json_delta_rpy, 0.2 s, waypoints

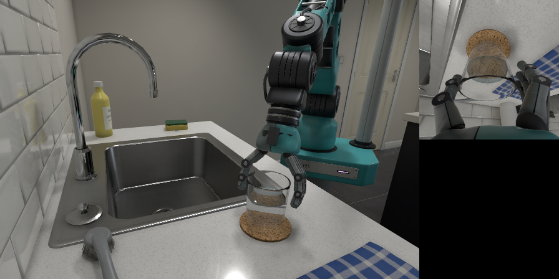R 584 -75 986, 34 -5 -94, 14 99 0, 91, tips 0 -54 122, 19 52 123, 0 52 124, -19 52 124. Camera 1014 -18 1226, -88 -36 -32, -39 92 2

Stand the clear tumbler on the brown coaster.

{"arm": {"position": {"x": -4.4, "y": 0.7, "z": 7.0}, "grip": 0.91, "thumb": {"thumb_x": 0.0, "thumb_y": -2.3, "thumb_z": 0.0}, "index": {"index_x": 0.0, "index_y": 3.0, "index_z": 0.0}, "middle": {"middle_x": 0.0, "middle_y": 3.0, "middle_z": 0.0}, "ring": {"ring_x": 0.0, "ring_y": 3.0, "ring_z": 0.0}}}
